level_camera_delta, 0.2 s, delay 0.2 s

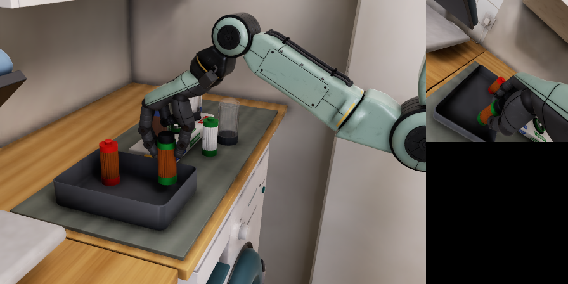R -76 356 767, 0 100 0, -93 0 36, 27, tips 19 32 148, 31 79 150, 8 78 150, -13 51 67. Camera 474, 2 41 91, 100 -4 0

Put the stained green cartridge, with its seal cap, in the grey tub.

R500530499500500501485t502518495i499491498m500492497r500500500
